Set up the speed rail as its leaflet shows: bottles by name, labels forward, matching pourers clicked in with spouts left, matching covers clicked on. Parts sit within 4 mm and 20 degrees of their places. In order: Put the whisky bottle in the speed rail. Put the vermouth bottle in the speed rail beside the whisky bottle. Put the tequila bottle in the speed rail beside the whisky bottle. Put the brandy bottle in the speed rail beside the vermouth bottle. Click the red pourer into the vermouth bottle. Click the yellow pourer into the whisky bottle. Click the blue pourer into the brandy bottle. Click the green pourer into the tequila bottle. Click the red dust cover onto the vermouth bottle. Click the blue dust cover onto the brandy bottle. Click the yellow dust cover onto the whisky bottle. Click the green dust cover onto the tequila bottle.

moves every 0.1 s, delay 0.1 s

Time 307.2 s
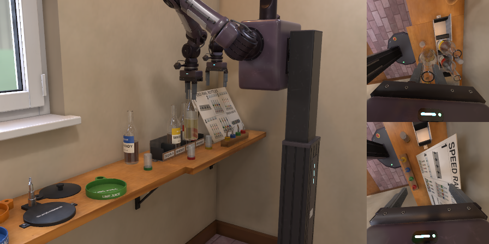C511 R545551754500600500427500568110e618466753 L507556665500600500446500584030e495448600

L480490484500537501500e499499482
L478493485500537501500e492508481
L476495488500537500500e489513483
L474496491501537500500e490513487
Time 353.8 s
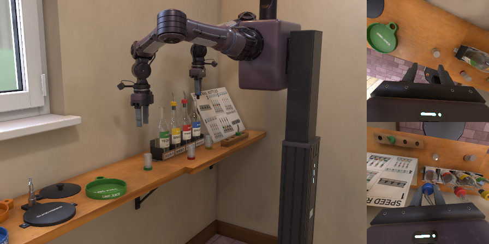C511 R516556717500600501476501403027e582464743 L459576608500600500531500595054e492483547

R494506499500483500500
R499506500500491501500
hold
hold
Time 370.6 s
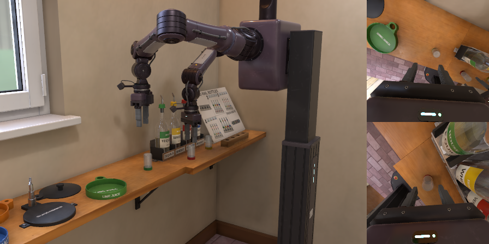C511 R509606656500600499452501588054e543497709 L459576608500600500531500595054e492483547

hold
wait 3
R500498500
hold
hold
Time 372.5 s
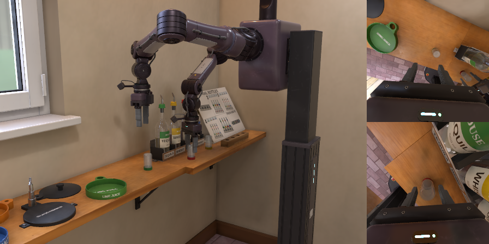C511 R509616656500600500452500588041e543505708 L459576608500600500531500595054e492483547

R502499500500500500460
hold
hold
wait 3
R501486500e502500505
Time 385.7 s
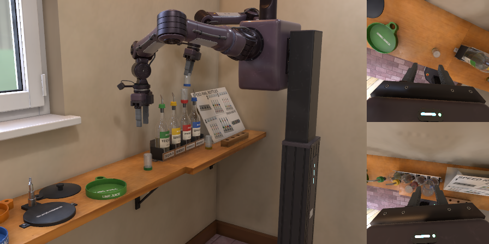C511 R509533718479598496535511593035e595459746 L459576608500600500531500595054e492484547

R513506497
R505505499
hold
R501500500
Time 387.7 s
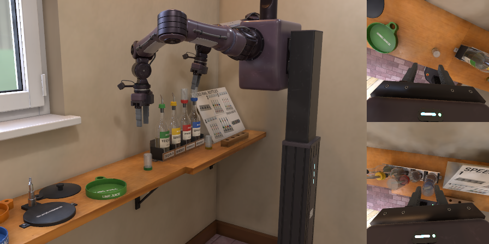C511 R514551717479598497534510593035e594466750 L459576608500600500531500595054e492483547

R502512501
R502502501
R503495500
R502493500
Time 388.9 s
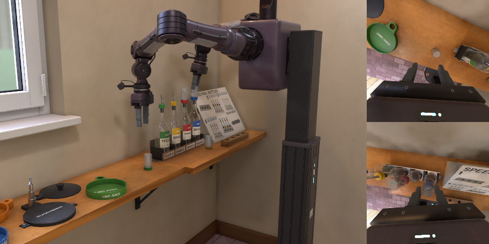C511 R514552718481598497534509594035e593466750 L459576609500600500531500595054e492483546

hold
hold
R502499501
R503490501
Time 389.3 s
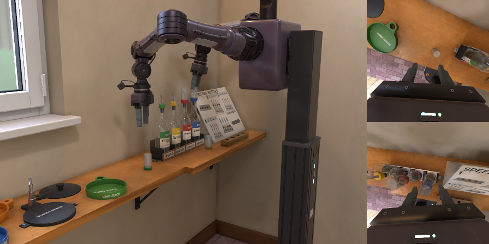C511 R514552718480598497534510594054e594466750 L459576608500600500531500595054e492483547

R504481500
R505484499
R506495497
R510511491500499499500e498501500
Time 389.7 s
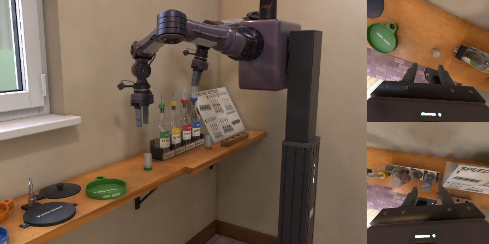C511 R515546718480598497534510593054e596464750 L459576608500600500531500595054e492483547

R516525485500496498500e495505501
R522537479501492495500e488510502
R525544476502489493500e480512500
R525549477502487493500e475514497
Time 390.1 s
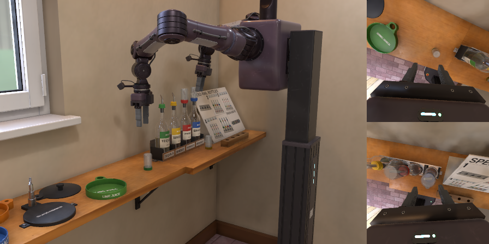C511 R522559710486599496526507596054e591468750 L459576608500600500531500595054e492483547

R522551480502486493500
R518554484503486493500
R513556489503488494500
R509556494502493496500
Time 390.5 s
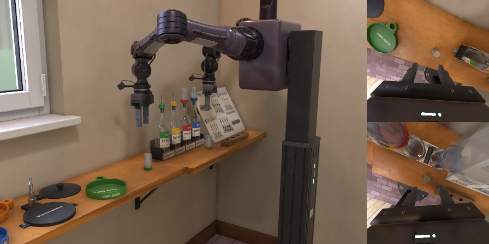C511 R531582702498600499506501600054e577478747 L459576608500600500531500595054e492483547

R505553497e483540498
R503541499e492534500
R503529500e495526499
R502514501e498515500
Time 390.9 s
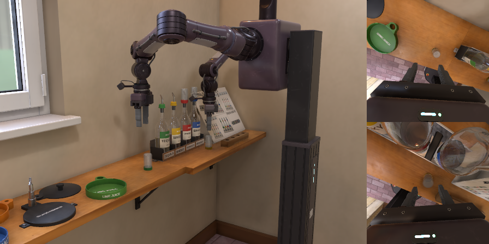C511 R532603701500600500502500600054e572492746 L459576608500600500531500595054e492484546

Re501505501
R501500500
R501500500500499500500
hold
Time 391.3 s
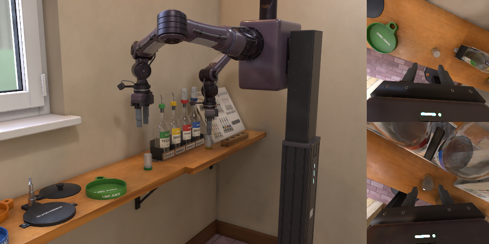C511 R532606701500600500502500600054e572494746 L459576608500600500531500595054e492483547

hold
R502510501
R501521501e499519500
R501524501e501525500
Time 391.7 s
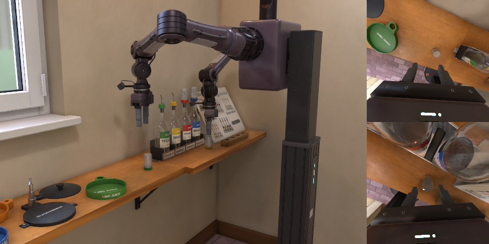C511 R532609701500600500502500600054e572498746 L459576608500600500531500595054e492484547

R501521501
R501513500
R502504500
hold
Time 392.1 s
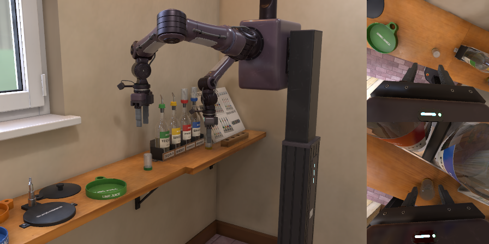C511 R532617701500600500502500600054e572503746 L459576608500600500531500595054e492483547

R501499500500501501460
R501499500500501500460
R501499500500500500460
hold
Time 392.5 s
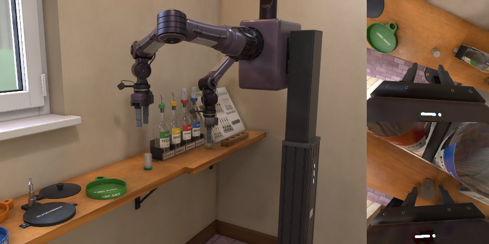C511 R532616701500600500502500600046e572503746 L459576608500600500531500595054e492483547

R502500500500500500462
hold
hold
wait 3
R501488501
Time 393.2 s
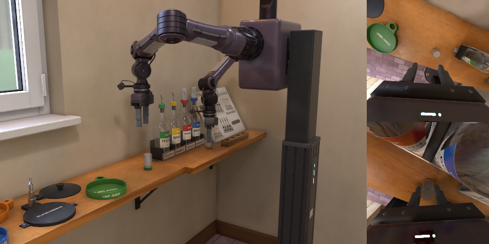C511 R532616701500600500502500600035e572503746 L459576608500600500531500595054e492483547

R501474500
R497461498
R493452495e500473500 Le498499504
R487447492e495470496
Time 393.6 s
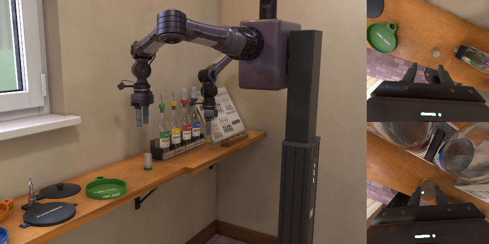C511 R530601700500600500502500600035e574494747 L459576608500600500531500595054e492483547

R484447489e492472492
R481447488e491473490
R481447488e491466487
R480447488e491461483
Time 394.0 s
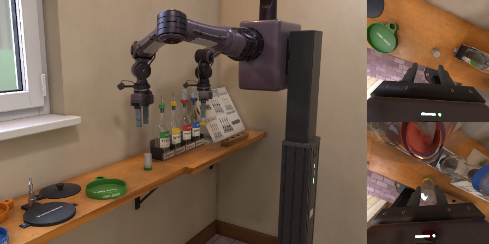C511 R522577695500600500502500600035e571480743 L459576608500600500531500595054e492483547

R481448488e492461480
R480449488e494461478
R478449488e496458473
R475451486e494465470
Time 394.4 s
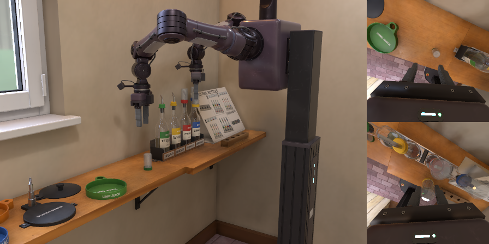C511 R512554689500600500502500600035e568462733 L459576608500600500531500595054e492483547

R472454485e491471466
R468465484e486477462
R465476485e481487462
R466485486e479498465
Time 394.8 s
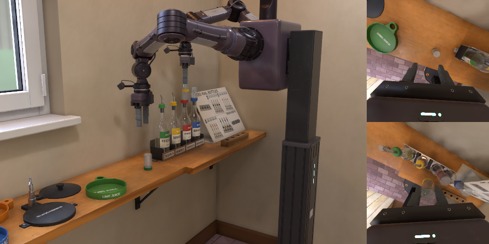C511 R498538682501600500502500600035e563452717 L459576608500600500531500595054e492483547

R471492488e481503470
R482500492
R493506497
R500505500
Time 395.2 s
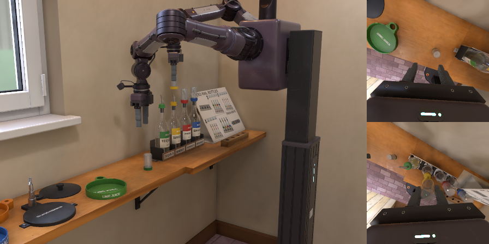C511 R488538678501600500502500600035e557453709 L459576608500600500531500595054e492483547

hold
hold
hold
R501505500
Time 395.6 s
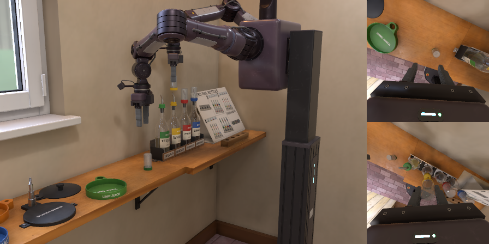C511 R488538678500600500502500600035e557454709 L459576608500600500531500595054e492483547

R500511500
R501516500
R502518500
R502520500
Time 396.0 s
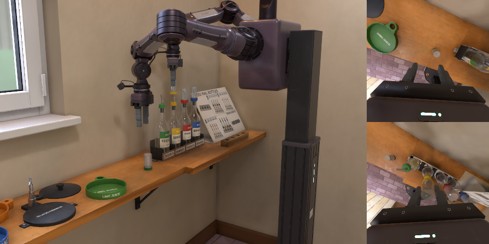C511 R488545678500600500502500600035e555457710 L459576608500600500531500595054e492483547

R502520500
R502518500
R502515500
R502513500
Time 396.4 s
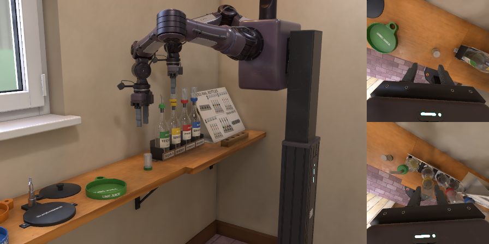C511 R488553678500600500502500600035e553462711 L459576608500600500531500595054e492483547

R502512501
R502511501
R501513501e496506497
R501514501
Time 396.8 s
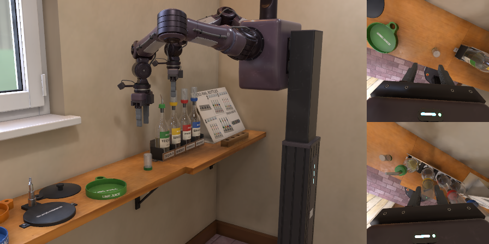C511 R488556678499600500502500600036e552463711 L459576608500600500531500595054e492483547

R502511501
R502503501
R502496501
R502494501500500500500
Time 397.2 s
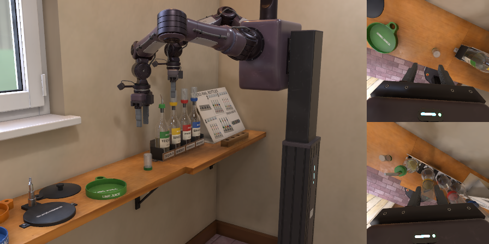C511 R488556678500600500502500600035e552463711 L458576608500600500531500595054e492483547

hold
hold
hold
hold
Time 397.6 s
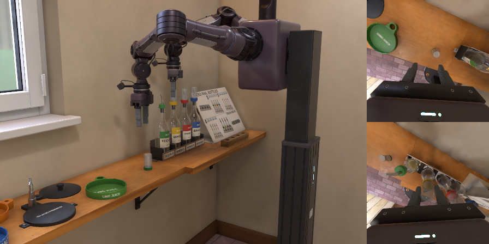C511 R488556678500600500502500600035e553462712 L459576608500600500531500595054e492483547

hold
hold
hold
hold
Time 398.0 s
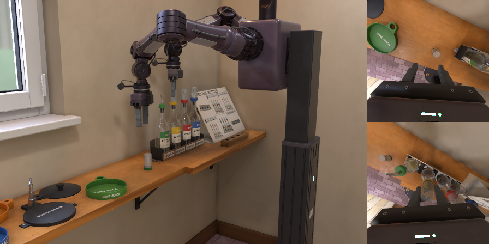C511 R488556678500600500502500600035e553462712 L458576608500600500531500595054e492483547

R502499500500500500510 L501499500
R501500501500500500519
hold
hold
